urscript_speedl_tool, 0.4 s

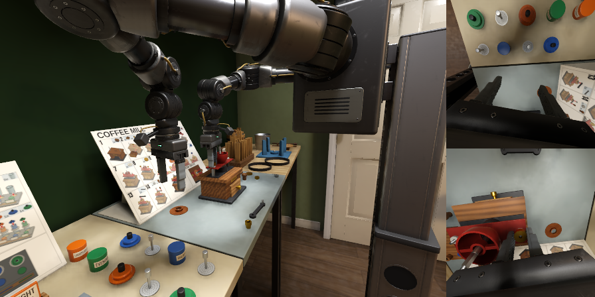R -51 216 794, -1 100 0, -33 0 -94, 24. L -152 195 541, 0 100 0, -74 0 67, 76. Base. Camera 1227, -1 19 98, 100 4 0

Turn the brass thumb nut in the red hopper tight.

speedl(in_tool([0.001, -0.002, 0.000, 0.00, 0.00, 0.01]), a=5) # right
rq_move(164) # right
speedl(in_tool([0.000, 0.000, 0.000, 0.00, 0.00, 0.00]), a=5) # left
rq_move(78) # left
set_base([0.000, 0.000, 0.000])
